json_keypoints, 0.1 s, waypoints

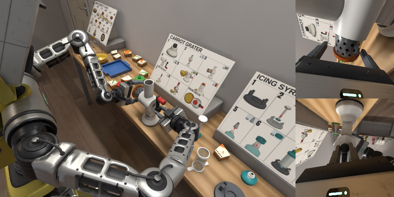R 514 -159 985, 10 95 -29, -95 0 -31, 26. L 516 18 985, 94 7 -34, -34 0 -94, 104. Base. Camera 132 -565 1558, 45 59 -67, 79 -61 0
{"right": {"points": [502.3, -272.8, 1020.1, 536.4, -158.8, 991.9, 492.4, -158.7, 977.5]}, "left": {"points": [403.9, 9.6, 1025.9, 495.4, 17.2, 927.0, 537.5, 17.8, 1043.3]}, "base": [0.0, 0.0, 0.000]}

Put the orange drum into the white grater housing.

{"right": {"points": [500.7, -273.4, 1019.5, 523.9, -159.6, 987.8, 505.0, -159.3, 981.4]}, "left": {"points": [403.5, 20.7, 1025.6, 502.0, 22.6, 945.3, 530.5, 22.7, 1023.9]}, "base": [-0.3, -0.1, 0.000]}
